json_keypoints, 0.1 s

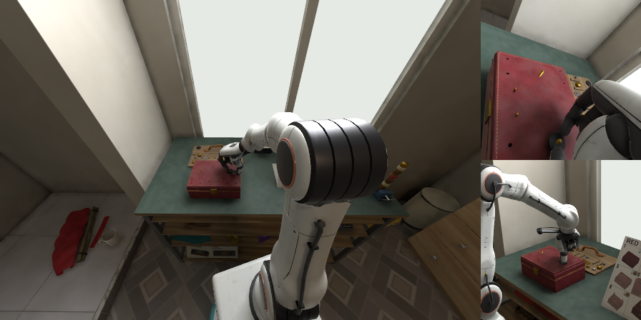R 585 7 106, 1 -1 -100, 83 56 0, 12, tips 25 43 155, 25 88 157, 9 64 89, -14 60 79, -31 60 72. Base. Camera 21 131 709, 70 -22 -68, -30 -95 0
{"arm": {"points": [583.6, 7.9, 225.9, 571.6, -2.3, 105.9, 597.8, 15.4, 105.9], "thumb": [24.7, 42.9, 154.8], "index": [25.1, 87.5, 156.6], "middle": [9.2, 64.0, 88.7], "ring": [-14.1, 60.4, 79.2], "little": [-31.1, 59.6, 71.8]}, "base": [0.0, 0.0, 0.000]}

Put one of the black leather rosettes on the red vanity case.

{"arm": {"points": [583.3, 8.5, 221.1, 576.3, 1.5, 101.1, 592.9, 12.7, 101.2], "thumb": [24.7, 47.8, 153.2], "index": [25.9, 82.6, 154.6], "middle": [9.2, 64.0, 88.6], "ring": [-14.2, 60.1, 79.3], "little": [-30.6, 59.5, 71.8]}}
